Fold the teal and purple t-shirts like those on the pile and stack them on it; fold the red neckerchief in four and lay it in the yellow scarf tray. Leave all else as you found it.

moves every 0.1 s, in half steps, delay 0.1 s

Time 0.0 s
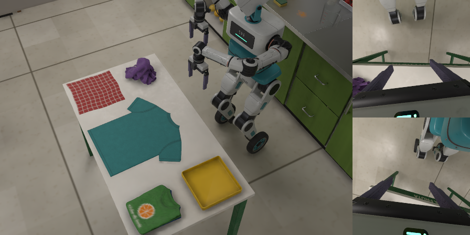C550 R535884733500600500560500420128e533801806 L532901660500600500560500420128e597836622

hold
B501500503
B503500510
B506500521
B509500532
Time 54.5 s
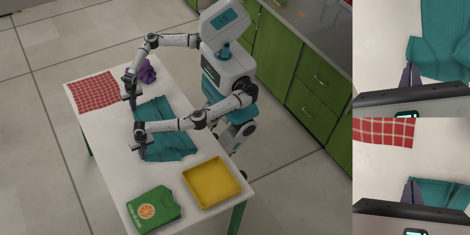C550 R432934632500600500590500545005e462852699 L452934542498600499590503545004e528856547

R477494489497500506500 L474494486492500517500
R477494489495500509500 L470494484491500519500
R479496489495500509500 L468494483491500519500
R481500491497500508500 L472496486492500517500
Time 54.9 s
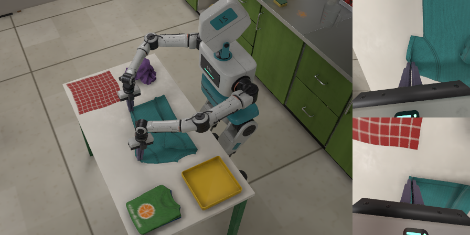C550 R428933630496600498589504545005e462852698 L447933540485599492588517544004e531855542

R487500492497500508500 L475498488494500513500
R495500495 L487500492497500508500
hold
hold
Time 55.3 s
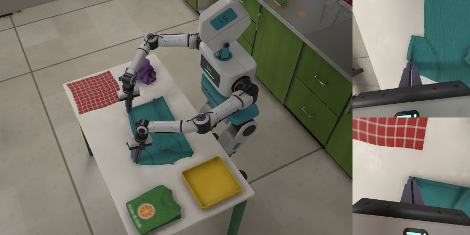C550 R425933628491600496589510544005e462852698 L442932537476596488586527543004e532855541

hold
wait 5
L498500500
hold
hold
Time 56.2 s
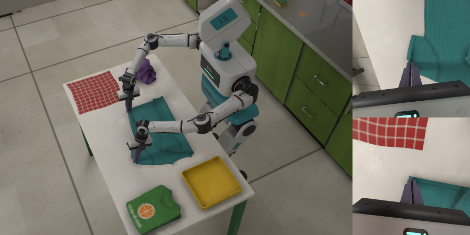C550 R425932628491600496589510544005e462852698 L442932537476596488586527543004e532855541

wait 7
R500498500 L502494500
R500496500500500502500 L506486501500500502500
R502492502497500504500 L508476503497500504500
R504488503497500504500 L511470506
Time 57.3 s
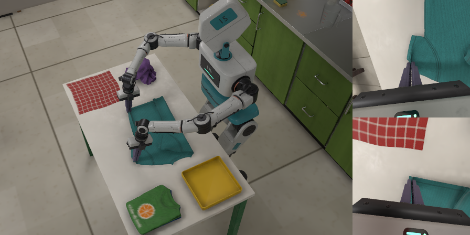C550 R425932628491599496589510544005e462852698 L442931537475596488586528543003e533854539

R506484503497500504500 L517462508500502502500
R510484503497498506500 L523458509499502504500
R512482504497498508500 L531454512497500504500
R513482506495500507500 L536454517497500504500
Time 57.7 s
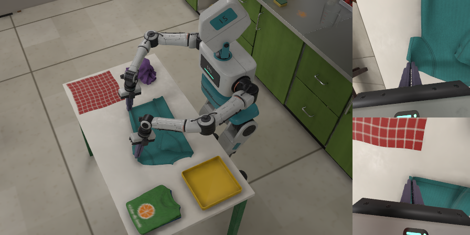C550 R427929629487599494588514545005e463850702 L446923539472595486586531542003e537849533

R515482508495500507500 L542456518499502504500
R517484508497500508500 L548460521499502504500
R517486508497498506500 L551464523497500504500
R519490509497498506500 L555470524497500504500
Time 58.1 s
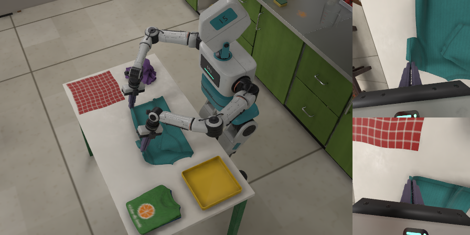C550 R430925630481598490587521544005e463848708 L455913543469594485585535540003e546842526

R519492509497500508500 L557478524499502504500
R523494509497500508500 L559484524500502502500
R523496509495500505500 L561492525498500502500
R521498511495498505500 L561498527497500504500
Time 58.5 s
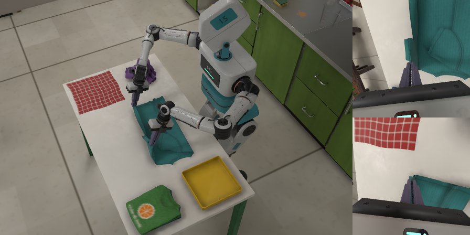C550 R434923632476596488585527544005e465847713 L467907548465592484584538539003e555839520

R523502509497498508500 L561506527499502504500e532496484
R523504509497500508500 L559510526499502504500e530498486
R521506509497500506500 L557516526497502504500e526502488
R519510509497500506500 L557524524498500502500e522508489
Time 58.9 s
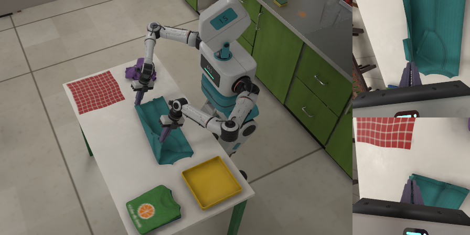C550 R439923634470594485583533544005e466848719 L481908554461591483582542538003e563838516

R519512509497498508500 L554530522498500502500e520514489
R517512508495498507500 L548536521497502504500e513518494
R515514506495500507500e504506515 L544540518499502504500e513520494
R513516506497500508500e505504509 L538542517499500504500
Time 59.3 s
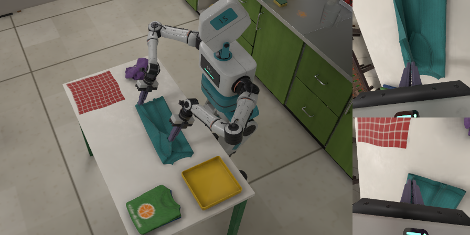C550 R443925636466592482581539544005e468849723 L493914559458589481581546536003e567841514

R511516506497498506500e505506509 L530544514497500504500
R510516503497498506500 L525542512497502504500
R508512503497500506500 L519534507
R506510501497500504500 L514530504500500502500
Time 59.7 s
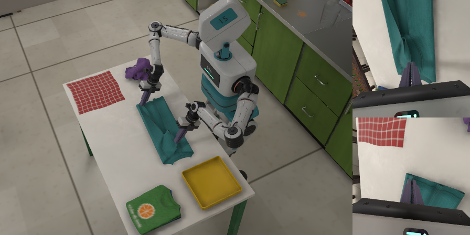C550 R446929637461590479579544543005e469851724 L500923562455587480580549535003e568847513

R502508500498500502500 L508522503
R502506502 L504516503
R500502502500500502500 L502508502
R500502500 L502504500500500502500
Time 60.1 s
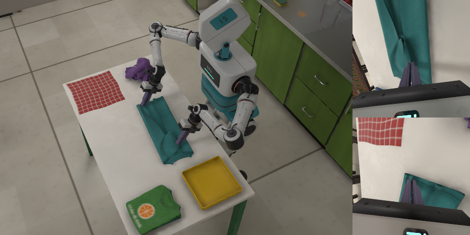C550 R447931638459589478578546542005e469852725 L502929563454587480579550535003e568850513

hold
hold
hold
hold
R500496500503500496525 L498496500501500494526
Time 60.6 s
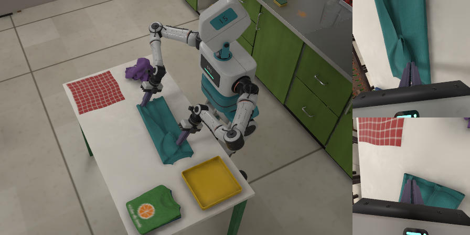C550 R447931638459588478577547542005e469852725 L502929563454586480579551535003e568851513

R500492500503500492540 L500492500503500490540
R502490500506498489500 L504490501506500487540
R508490503508496485540 L508492503506500485540
R511496506510496483540 L509496505508500483521
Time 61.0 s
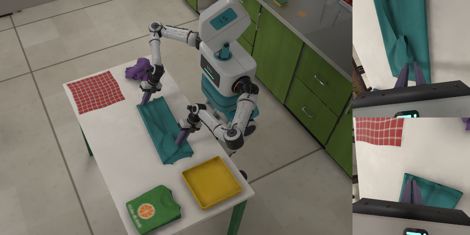C550 R447930638464591480580542544005e469851724 L502928563459590482582544536029e568849513

R515502508511496481531 L515500508509500479500
R523504511513496480500 L523504509509500477500
R530506514513496478500 L530506514510500475500e492486503
R536506515514494476500 L536506517512500475500
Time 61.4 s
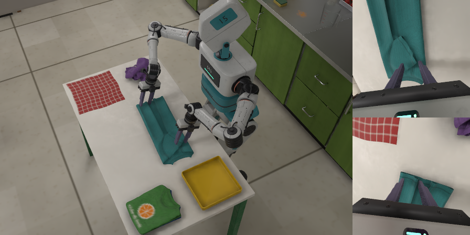C550 R451929640477597487583526549050e468849722 L506928564473596488588529538050e567846513

R536502515513494478500 L536502517512500475500
R533494513513494480500 L533494513509500479500
R525484510512492484510e494484483 L525484510508500483510e500496502
R518468503507484491500 L514470502506500485500e500482502
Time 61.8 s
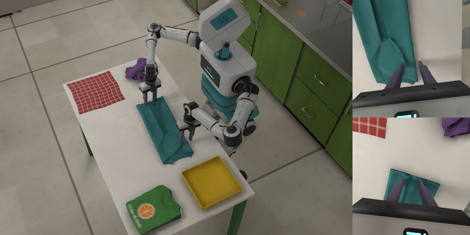C550 R458930643495600496583507555050e467849719 L513928568491599496591510540050e566845514

R510460497505478495500 L505460495506500487500e500480502
R506472497503484496500 L501472496503500492500
L500492498
hold
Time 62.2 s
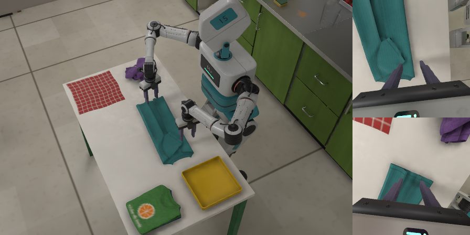C550 R461923643500600500576500565060e466844717 L515921568500600500592500540060e566841514

hold
hold
hold
R501496496500490500503 L496498497500500500503
R501492494500478500508 L493496493500500500508
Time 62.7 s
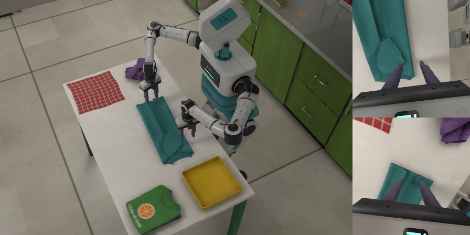C550 R461923643500600500575500566060e466844717 L515921568500600500592500540060e566841514

R503490490500466500500 L490494488
R504488486500454500516 L488492486500500500516
R504484482500442500500 L484490484
R507484479500432500508 L482490481500500500508
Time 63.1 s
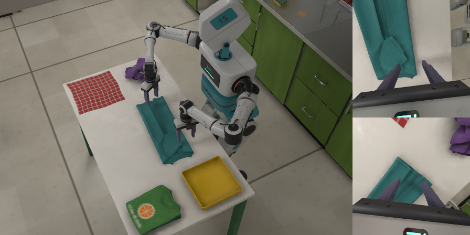C550 R462920640500600500553500585076e465844715 L513919565500600500592500540076e566841514

R507484477500428500500 L483492479
R507486479500426502508 L481494479500500500508
R507490479500426502500 L480494481
R507492477500426500508 L482496481500500500508
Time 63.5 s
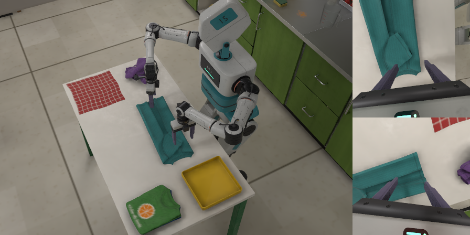C550 R463917635499600500500500600092e464843710 L508918561500600500592500540092e567841514

R507496477500426498500 L484498482
R507498477500424500506e497494479 L486500482500500500506
R509500477500424500500 L486500484
R509502477500426500505 L486502484500500502506
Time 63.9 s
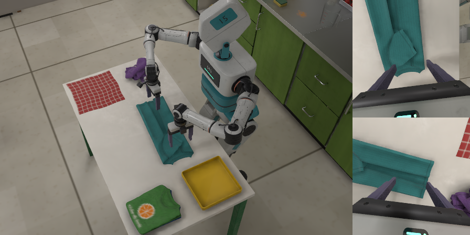C550 R465916630499600500445499584106e463842705 L505917557501600500592499540106e566841514

R507506479500426500500 L484506484
R507508479500426500506 L486508484500500500505
R509512477500426500500 L488510484
R509514477500424500505 L488512484500500500506
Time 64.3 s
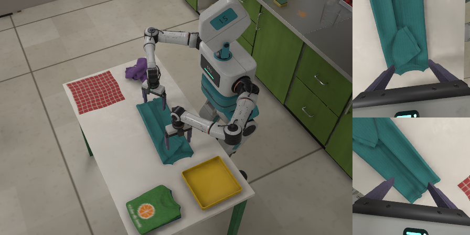C550 R467917625499600501409499541117e463843700 L502918553500600500592500539117e566842514

R507516477500426500500 L488514486
R507516477498430498504e499504476 L490514486500502500503
R507516481500440498500 L491514489
R506516485500450500500 L491512491
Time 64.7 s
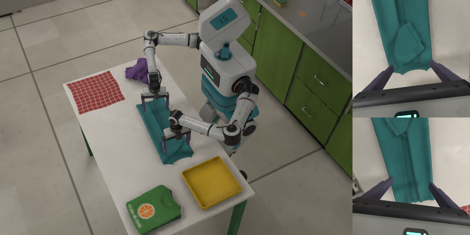C550 R469921620500600500401500487126e462845695 L500922550501600500592499539126e565843514

R506514489500462500500 L493510493
R503508492498474500500 L497506495
R501504496498486500500
L500500500
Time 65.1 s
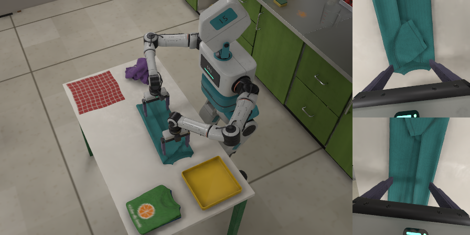C550 R469923618500600500408500462126e462847692 L498923549500600500592499538126e564844515

hold
hold
R502510500 L500512500
R502522502 L500524500
R500530502 L502530500
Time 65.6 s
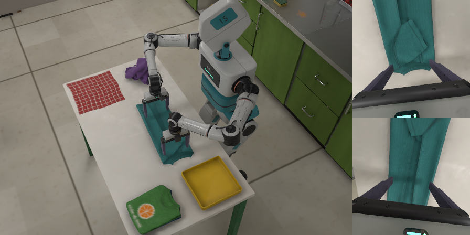C550 R470924618500600500408500461126e462847692 L498924549500600500592500539126e564845515

R500532500 L502532502498500502500e496508501
R500532500500502500500 L502532502e496508501
R500526500 L500526500e500506500
R500514500 L502516498
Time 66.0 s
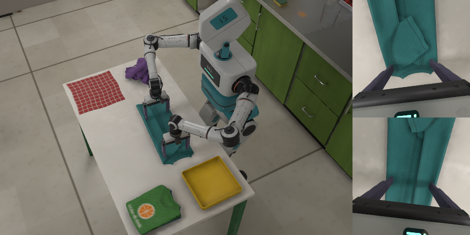C550 R470931618500600500408500462126e462850691 L499931549500600499592501538126e563847515

hold
R500500500 L500498500
hold
hold
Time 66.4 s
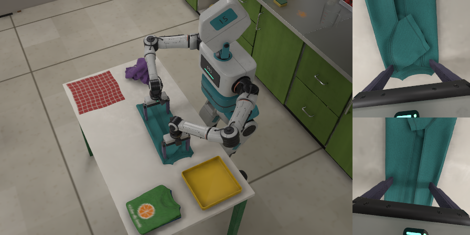C550 R470933618500600500407500462126e462852691 L499933549500600499592501539126e563847515

hold
L500502500
R500502500
R500504500 L500502500
L500504500
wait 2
R500504500
hold
L500504500
hold
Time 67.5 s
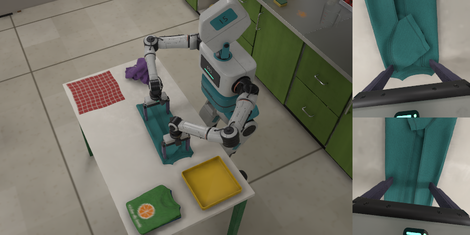C550 R470933618500600500407500462126e462852691 L499933549500600499592501539126e563848515

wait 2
R504504503 L496502499502502500500
R506504503502504500500 L492504497502506500500
R511504506502508500500 L488504496500510500500
R515504508500512500500 L484502496500512500500
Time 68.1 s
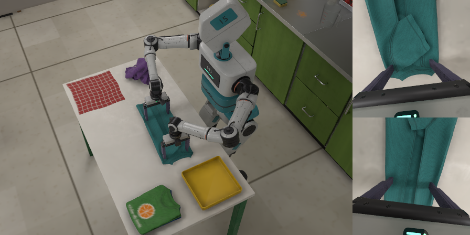C550 R470933618500600500407500463126e462852691 L498934549500600500593500537126e563848515

R515504508500514498500 L480502495500514500500
R515504508500514498500 L480504495500514500500
R517504506500514500500 L480504495500514500500
R519504507500514500500 L480502497500514500500
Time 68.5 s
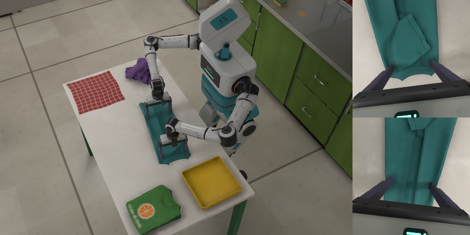C550 R473933620500600500404500472126e462852692 L494934548500600500596500528126e560848516

R517506506500514498500 L480504499500514500500
R517504506502514498500 L480504497500514500500
R517504506502514500500 L482504499500514500500
R517504506500512500500 L482504499500514500500
